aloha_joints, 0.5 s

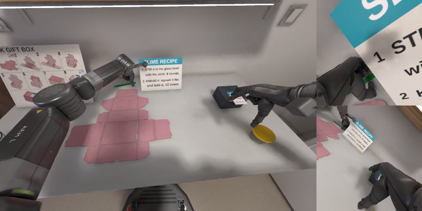R joints 89 93 -56 139 85 -71 36, 379 -305 970, 8 2 -100, 97 23 9, 96, tips 15 -11 123, 24 104 125, 6 104 126, -10 40 66, -22 39 60. L joints 92 15 -86 46 54 -63 55, 749 166 806, 0 0 -100, -96 -28 0, 19, tips 17 -23 106, 17 -71 107, 6 -44 74, -10 -40 66, -22 -39 60. Torso joints 188. Base. Head -1 41. Camera 154 -3 1266, 64 -1 -77, -2 -100 0
[1.602, 0.265, -1.503, 0.802, 0.945, -1.096, 0.957, 0.20, 0.017, -0.023, 0.106, 0.017, -0.071, 0.107, 0.006, -0.044, 0.074, -0.010, -0.040, 0.066, -0.022, -0.039, 0.060, 1.547, 1.617, -0.972, 2.423, 1.475, -1.235, 0.630, 1.00, 0.015, -0.011, 0.123, 0.024, 0.104, 0.125, 0.006, 0.104, 0.126, -0.010, 0.040, 0.066, -0.022, 0.039, 0.060, 0.188, 0.000, 0.000, 0.000, -0.015, 0.715]

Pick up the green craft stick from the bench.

[1.583, 0.259, -1.504, 0.790, 0.934, -1.077, 0.962, 0.20, 0.017, -0.023, 0.106, 0.017, -0.071, 0.107, 0.006, -0.043, 0.075, -0.010, -0.040, 0.066, -0.021, -0.039, 0.060, 1.547, 1.617, -0.972, 2.423, 1.475, -1.235, 0.630, 1.00, 0.015, -0.011, 0.124, 0.024, 0.104, 0.125, 0.006, 0.105, 0.126, -0.010, 0.040, 0.066, -0.021, 0.039, 0.060, 0.188, 0.000, 0.000, 0.000, -0.016, 0.715]
